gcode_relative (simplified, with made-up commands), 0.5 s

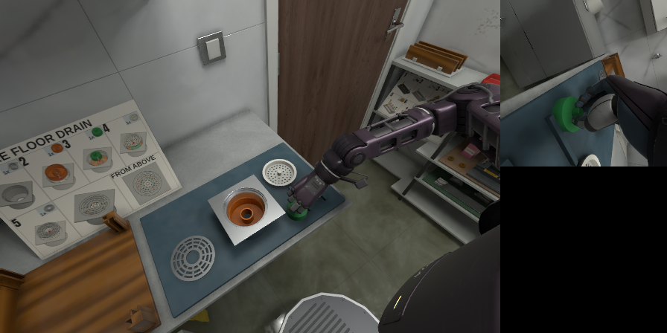R 377 -76 950, 34 13 -93, -17 98 7, 12, tips 13 26 105, 20 51 106, 5 52 105, -8 34 55, -18 33 50. Base. Camera 182 183 1512, 54 -34 -77, -61 -78 -9

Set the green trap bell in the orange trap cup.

G91 G1 X0.0 Y0.0 Z0.0 A0.0 B0.0 C0.0 S0.0
M100 (thumb) 1.1 13.2 -5.1
M100 (index) -1.0 -6.2 -2.6
M100 (middle) -1.0 -5.8 -3.0
M100 (ring) 0.0 0.0 -2.4
M100 (little) 0.3 -0.2 -1.9
